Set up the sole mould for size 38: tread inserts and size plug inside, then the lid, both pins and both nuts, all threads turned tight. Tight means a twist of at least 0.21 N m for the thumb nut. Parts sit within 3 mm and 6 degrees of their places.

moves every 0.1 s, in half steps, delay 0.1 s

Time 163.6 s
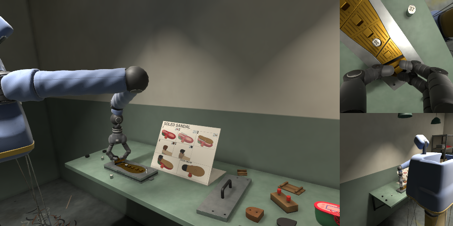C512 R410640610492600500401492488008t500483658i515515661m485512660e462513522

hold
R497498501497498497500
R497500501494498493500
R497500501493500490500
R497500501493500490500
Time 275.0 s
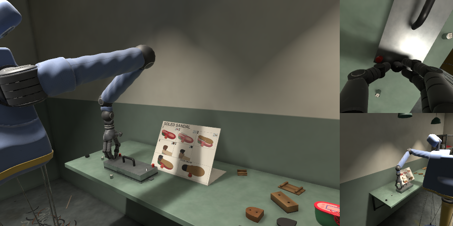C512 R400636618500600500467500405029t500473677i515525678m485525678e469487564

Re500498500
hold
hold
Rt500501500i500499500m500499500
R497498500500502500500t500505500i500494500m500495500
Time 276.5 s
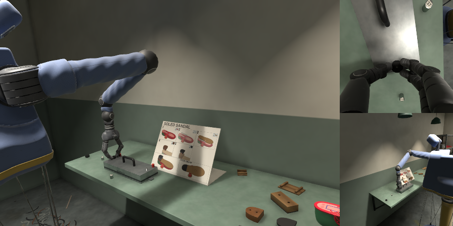C512 R400636618500600500407500463018t500478676i515519678m485519677e474495561

R498496496500604500500
R498496496498604499500e513536490
R498496496500604497500
R495496496500604497500
R495496496500604500500e512534491
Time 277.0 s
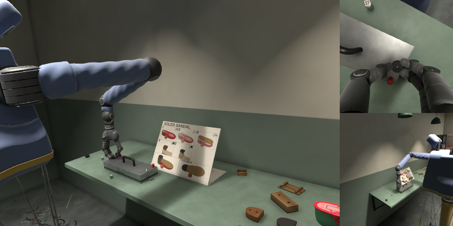C512 R400636617500600500415500553018t500479676i515519678m485520677e477505558

R495496496500604500500
R495496496501604498500t500517493i500487495m500487496
R497496498500594497500e505530494
R497496498498578499500
R496496499498554499500t500516494
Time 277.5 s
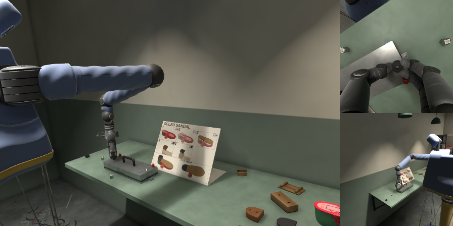C512 R400636617500600500484500599018t500479676i515520678m485520678e479512556

R498496499500528500500
R498496499
hold
hold
R498494499498496499500t500509497i500493498m500493498e496490505
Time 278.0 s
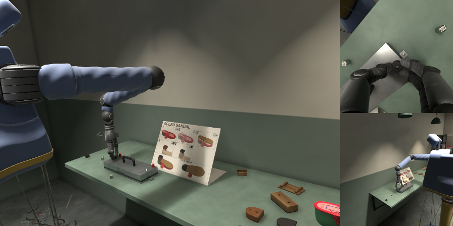C512 R400636617500600500496500600018t500479676i515519678m485520678e480514555

R499492502500490500500t500501500i500499500m500499500e492470511
R500488503500470500500t500499500i500501500m500501500e492448511
R504484505500446500500t500498500i500502500m500503500e493448510
R502484504500420500500t500497499i500503499m500504499e491458508
R499488504500404500500t500497499i500503499m500504500
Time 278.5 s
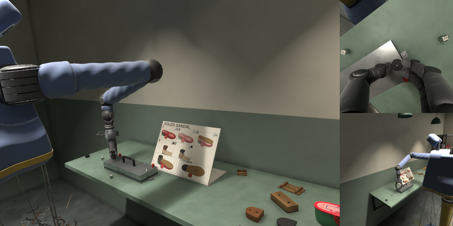C512 R401634618500600500461500592024t500476677i515522678m485523678e478503558

R496494502500402500500i500504500e498486503
R496494502500406500500t500498500
R494498501500408500500m500501500
R494500501500404500500m500501500
R494496501500400500500e488470509
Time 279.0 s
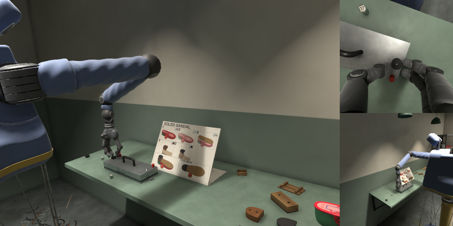C512 R400634618500600500405500531030t500473676i515526678m485525678e475498560

R494496501500396500500
R496496499500396500500e484466511
R494496501500396500500
R496498499500396500500e484466511
R496498499500396500500
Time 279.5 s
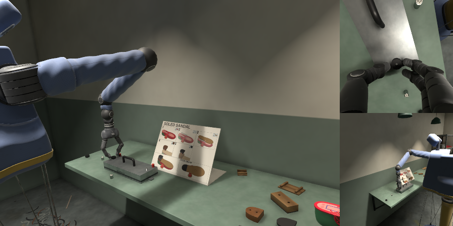C512 R399634618500600500419500442030t500473676i515526678m485526678e471489563

R496496499500396500500e483462510
R495498496500396500500
R497496498500396500500e480466510
R497498498500396500500e476462512
R497498498500396500500
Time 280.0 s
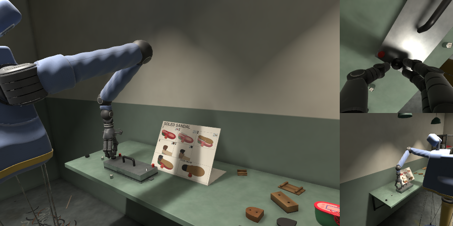C512 R399634618500600500499500400030t500473676i515526678m485526678e465478566

R498496496499396502500
R498496496499396502500e474466511
R500498497500396500500
R497498498500396500500
R497496498500396500500e472468511
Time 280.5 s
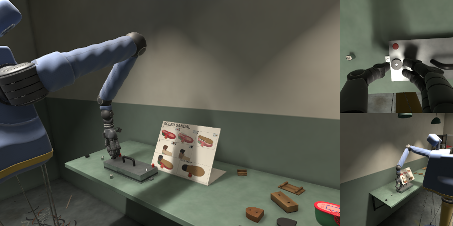C512 R399634617500600500580500440031t500473676i515526678m485526678e458469569

R500496497500396500500
R501500498500396500500e465468514
R500504500499396502500
R500508500499402502500e476488512
R500512500500416500500e516526499
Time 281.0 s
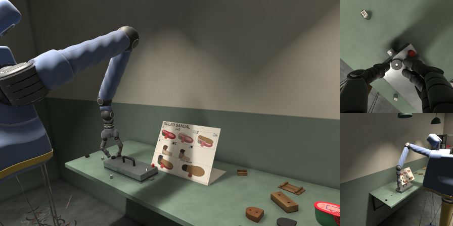C512 R400635617500600500596500528031t500473676i515526678m485526678e449461573

R501514498500438500500e543550490
R501510498500468500500e534540491
hold
Ri500503501
Ri500504501
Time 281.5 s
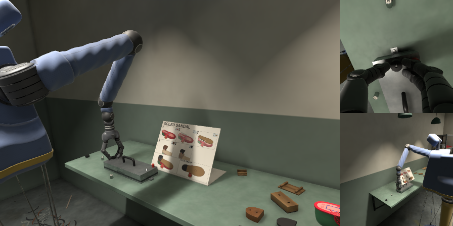C512 R400637617500600500584500554029t500473676i515523677m485526678e454467571

Ri500505501
R498498499t500504500i500497501m500496500
R498496499e515512494
R496496499t500504500i500496500m500496500e522520491
R496496499t500499500i500499500m500495500e524524491
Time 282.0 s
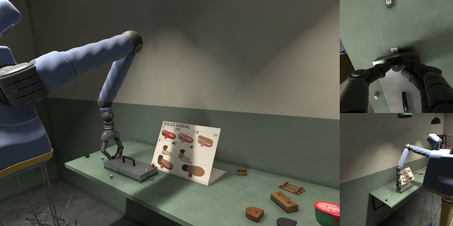C512 R400636617500600500584500553025t500475677i515522679m485522678e456469570

R496496499500502500500e522522491
R496496499500504500500m500496500
R497498498500512500500m500495500
R496498499500524500500e522528491
R496498499500542500500t500508498i500493498m500495498e542554481
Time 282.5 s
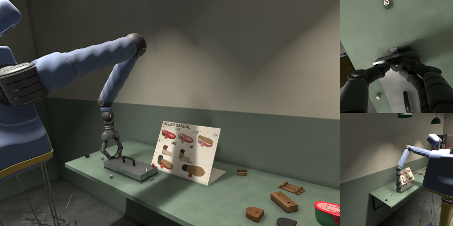C512 R400636617500600500589500546024t500474677i515523679m485518679e460473568

R497498498500566500500t500517494i500485495m500487495
R497498498500584500500t500526489i500478491m500479491
R494498498500590497500i500480492m500482492
R493498500500590497500t500527488i500478491m500483492
R494498501500590500500t500526488
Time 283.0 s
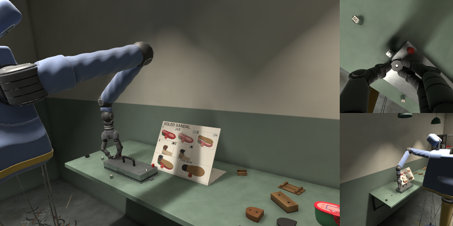C512 R399636617500600500597500478018t500477676i515520678m485514677e468485565

R496498499500590500500e518532489
R497496500500590500500m500484493
R496496502500584497500
R496498499500570500500
R497496498500550500500
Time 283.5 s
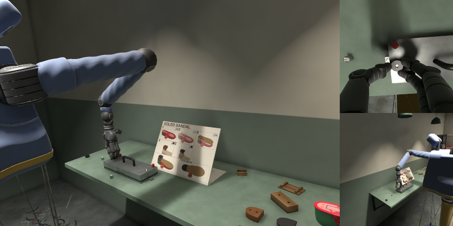C512 R399636617500600500557500418018t500477676i515520678m485514677e472492562

R497496498500526500500
hold
hold
R498498499500520500500
R497498500500540500500
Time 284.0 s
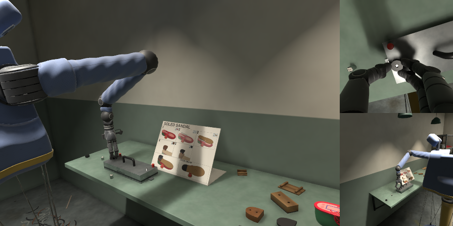C512 R399636618500600500543500410017t500477676i515520678m485514677e473494562

R497496500500550500500
R497496500500548500500e505514496
R496498499500532500500
hold
hold
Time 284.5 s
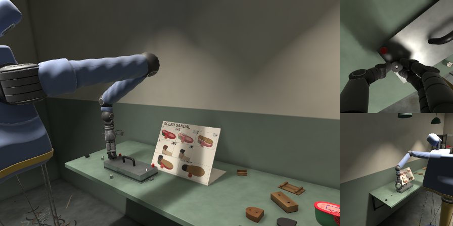C512 R399636618500600500514500401017t500478675i515517677m485516677e474497561

R491496498t500519492i500486494m500485494
Rt500507497i500495498m500495498
R493494500t500499500i500501500m500501500
Rt500498500i500502500m500502500
R491496498t500497500i500503500m500503500
Rt500497500i500503500
Rm500502500
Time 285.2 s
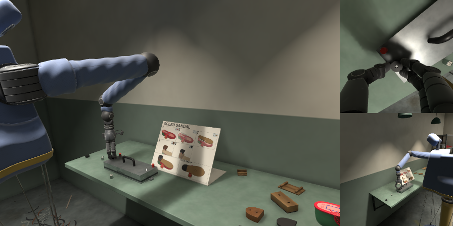C512 R399636618500600500514500401024t500474676i515521678m485520678e474497561

R494494501t500497500i500505499m500505500
R497474500t500491500i500513499m500512500
R493450502500498500500t500493500i500514499m500512500
R473436520500490500500t500495501i500509501
R448436539500478500500i500502501
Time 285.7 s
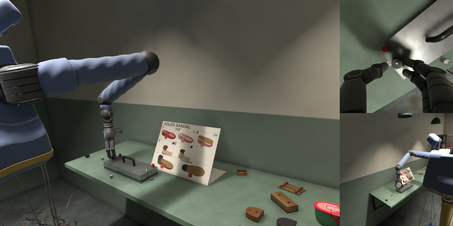C512 R398630618500600501515501401044t500466676i515534677m485531678e473491561

R420452560498458499500e426464562
R405470574498442499500i500498500e407468575
R398486576500432500500
R406494572502428501500
R413500567502428501500
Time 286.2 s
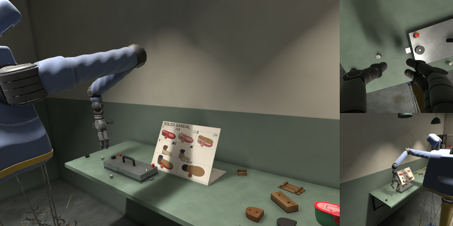C512 R377621635500600500557500418046t500465677i515534678m485533678e451484578

R414504565502428501500
R411510566502428501500e394492555
R410516567503428500500e388496553
R409522569503434500500
R413528567502440501500e403536543
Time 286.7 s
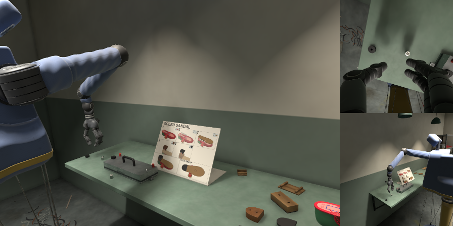C512 R354624652500600500595500469046t500465677i515534678m485533678e422483593

R425538557502452501500e426570535
R440544547502464501500e448586526
R459550532503480500500e461578518
R475550516503492500500
R486542505
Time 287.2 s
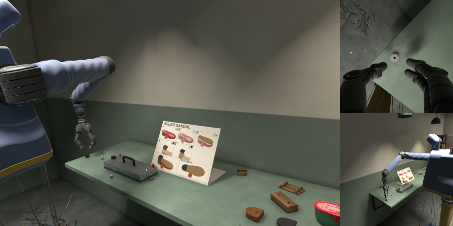C512 R338635665500600499600500502046t500465677i515534678m485533678e407499599

R496532499
R501516498
Re511526498
hold
hold
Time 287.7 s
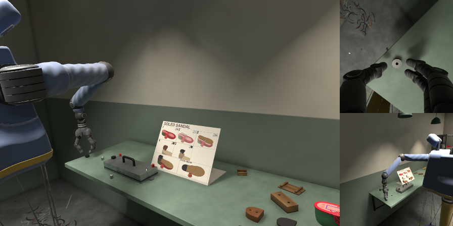C512 R337641666500600500600500502046t500465677i515534678m485533678e408505599

hold
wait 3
R502498497
hold
hold
hold
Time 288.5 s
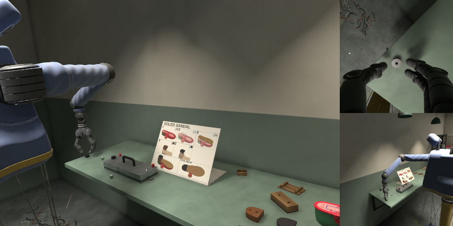C512 R338641666500600500600500502046t500465677i515534678m485533678e408505599

R498506496
R498516496
R498524496
R500526497
R500522497e499530502
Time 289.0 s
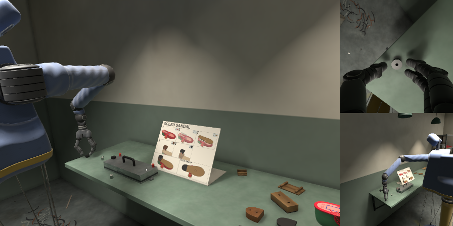C512 R337646665500600500600500502046t500465677i515534678m485533678e407508600

R500514497e502530501
R500506497e503522500
hold
hold
hold
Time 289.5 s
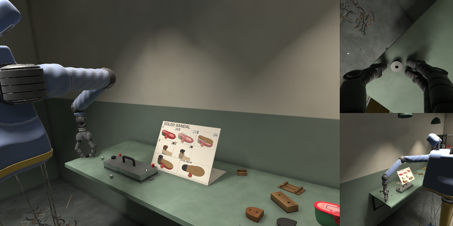C512 R337648665500600500600500502046t500465677i515534678m485533678e408511599

Rt500504500i500496500m500497501
Rt500505500i500495500m500496501
Rt500505500i500495500m500496500
Rt500505500i500495500m500494500
Rt500505500i500495500m500494500
Rt500505500i500495500
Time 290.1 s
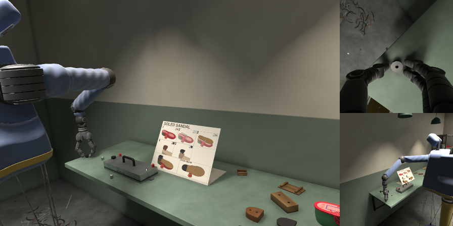C512 R337648665500600500600500502032t500472677i515527678m485527678e408511599

Rt500505500i500495500m500494500
Rt500505500i500495500m500494500
Rt500505500i500495500m500494500
Rt500500499i500499500m500494500
Rt500502499i500498499m500498499
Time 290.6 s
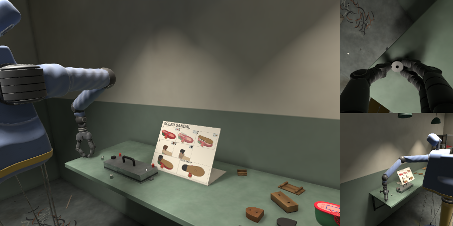C512 R337648665500600500600500502022t500477677i515523679m485520679e408511599

Rt500506498i500495498m500496498
Rt500510497i500493498m500495498
Rt500508497i500495498m500496498
Rt500507498
R500490497m500495498
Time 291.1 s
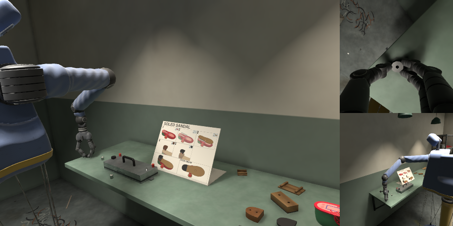C512 R337648665500600500600500502021t500478676i515522678m485520678e408511599

R500480497i500494498
R501472498
R500470500t500507498
R498472499m500494498
R498476499t500508497
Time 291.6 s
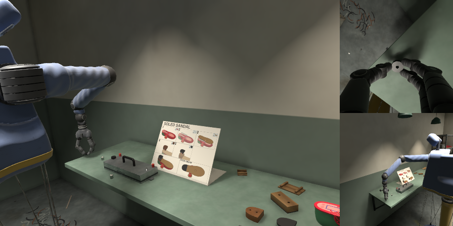C512 R337643665500600500600500502021t500478676i515522678m485520678e409507599

R500484497
hold
Ri500493498m500493498
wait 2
R506476492t500508497
R518456483t500509497
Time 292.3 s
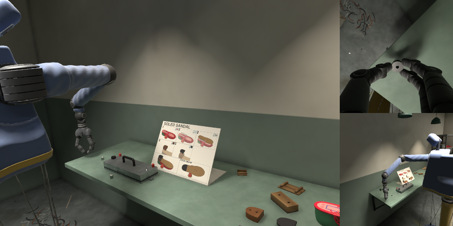C512 R337641665500600500600500502020t500478676i515522678m485520678e410505599

R540444467500498500500i500492498
R557448450m500492498
R572452437500496500500
R579456431500496500500
R581462428497494500500
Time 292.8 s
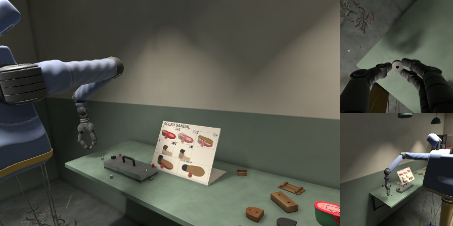C512 R351628654500600501600500504020t500478676i515522678m485520678e430494591

R584466428497494500500
R583472425498494499500
R583474425498494499500
R583476425498494499500
R585478426498494499500
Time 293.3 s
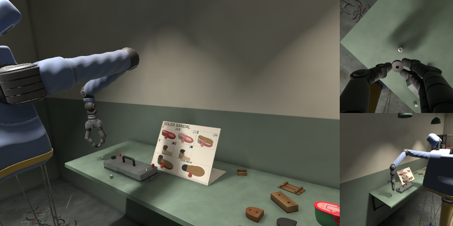C512 R373621635500600501600500510020t500478676i515522678m485520678e454485577

R584480428498494499500
R584482428497492500500e574476431
R582484427497492500500e572476427
R583484425498494499500e574480421
R582486427500494500500e573484415
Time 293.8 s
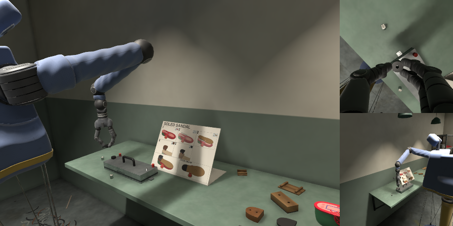C512 R395616616500600501599500516020t500478676i515522678m485520678e474479557

R583490425498492499500
R583490425498492499500
R582492427498494499500
R583494425498494499500e560490403
R583496425498494499500e559492397
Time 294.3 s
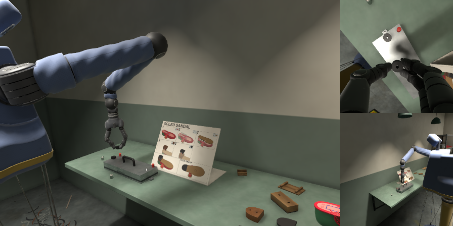C512 R418614597500600501598500522020t500478676i515522678m485520678e491475533

R584496428500494500500e555496393
R583500425500494500500
R585504426498496499500
R582510427498496499500
R580514430498496499500e534514398
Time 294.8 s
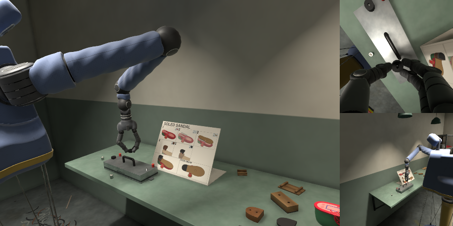C512 R440615578500600502596500527020t500478676i515522678m485520678e504476504

R575520433500496497500
R563526442e531546406
R552532451e529562412
R536538465e519550442
R521538478
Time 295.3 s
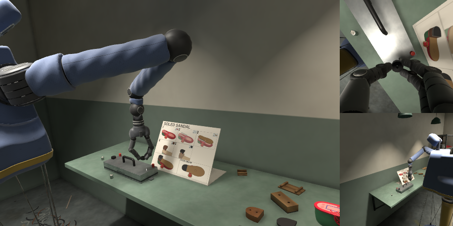C512 R458622563500600502596499529020t500478676i515522678m485520678e511486483

R509534492
R501526498
R496514499
hold
hold
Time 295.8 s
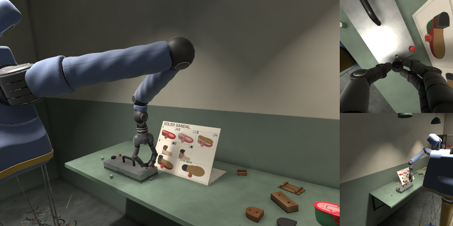C512 R460629561501600501596499529020t500478676i515522678m485520678e512489482

hold
hold
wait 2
R496496502
R495496504
hold
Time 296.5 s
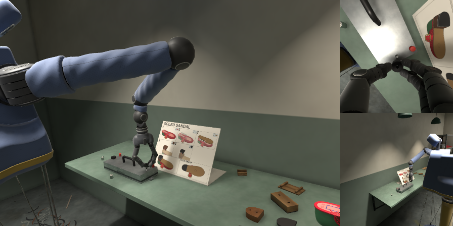C512 R460629561501600501596499529020t500478676i515522678m485520678e512489483

hold
hold
R494502508
R491508516
R490510520
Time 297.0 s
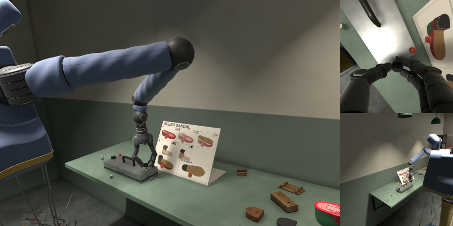C512 R459630563501600501596499529020t500478676i515522678m485520678e511490485

R491508518
R492506511
R495504504
R497502500
R498502499
